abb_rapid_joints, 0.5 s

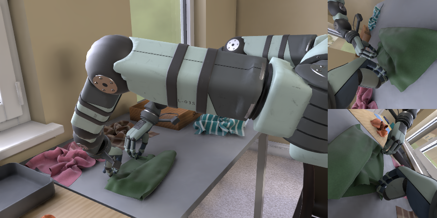R joints 93 9 35 52 -8 -36 -78, 616 -27 750, 3 10 -99, 26 96 10, 0, tips 13 37 101, 17 48 104, 3 48 103, -11 47 102. L joints 107 22 27 78 -8 -22 -96, 590 124 767, 23 1 -97, -17 99 -3, 0, tips 12 -40 102, 18 -49 106, 3 -45 104, -11 -42 102. Torso joints 646. Base. Camera 13 657 1223, 55 -77 -33, -82 -57 -4
T_ROB_R: MoveAbsJ [93.4,8.7,35.4,52.1,-8.2,-35.5,-78.3], vmax, fine, tool0;
T_ROB_R: g_MoveTo 0.0;
T_ROB_R: Set_thumb [13.3,36.9,101.2];
T_ROB_R: Set_index [17.0,48.5,103.8];
T_ROB_R: Set_middle [3.2,48.2,103.4];
T_ROB_R: Set_ring [-10.6,47.1,102.4];
T_ROB_L: MoveAbsJ [107.2,22.3,26.9,78.2,-8.4,-21.9,-96.2], vmax, fine, tool0;
T_ROB_L: g_MoveTo 0.0;
T_ROB_L: Set_thumb [11.8,-40.1,102.1];
T_ROB_L: Set_index [17.9,-49.0,105.8];
T_ROB_L: Set_middle [3.2,-45.0,104.1];
T_ROB_L: Set_ring [-10.7,-41.9,102.2];
Set_torso [645.6];
Set_base [0.0,0.0,0.0];

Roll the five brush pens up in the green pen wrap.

T_ROB_R: MoveAbsJ [92.2,8.5,35.7,51.0,-8.5,-35.9,-78.4], vmax, fine, tool0;
T_ROB_R: Set_thumb [15.3,52.0,95.0];
T_ROB_R: Set_index [17.4,37.0,100.1];
T_ROB_R: Set_middle [4.1,42.7,101.9];
T_ROB_R: Set_ring [-10.6,44.2,102.4];
T_ROB_L: MoveAbsJ [107.0,22.2,26.9,78.0,-8.4,-22.0,-96.2], vmax, fine, tool0;
T_ROB_L: Set_thumb [13.8,-43.8,100.9];
T_ROB_L: Set_index [17.2,-41.3,102.8];
T_ROB_L: Set_middle [3.7,-44.4,103.8];
T_ROB_L: Set_ring [-10.7,-41.8,102.2];
